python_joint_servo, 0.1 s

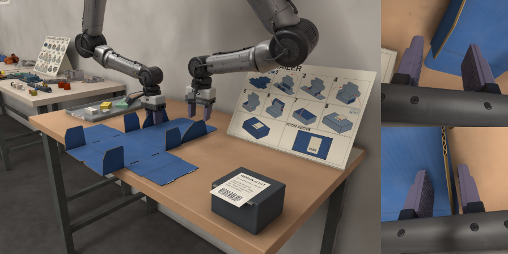R joints 1 33 -105 108 -8 -73 -75, -43 -103 29, 0 6 -100, 0 -100 -6, 32. L joints -26 36 -81 117 -20 -75 -78, -83 107 86, 1 -6 -100, 28 -96 6, 49. Torso joints 585. Base. Camera 658 810 409, -66 -67 -34, -71 70 0
right.servo_j([0.024, 0.568, -1.838, 1.882, -0.134, -1.269, -1.315])
right.gripper.move(0.032)
left.servo_j([-0.447, 0.634, -1.410, 2.046, -0.357, -1.309, -1.355])
left.gripper.move(0.049)
torso.move(0.585)
base.move(0.000, 0.000, 0.000)

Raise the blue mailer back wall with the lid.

right.servo_j([0.050, 0.543, -1.817, 1.843, -0.080, -1.300, -1.342])
right.gripper.move(0.029)
left.servo_j([-0.505, 0.598, -1.374, 2.033, -0.400, -1.371, -1.250])
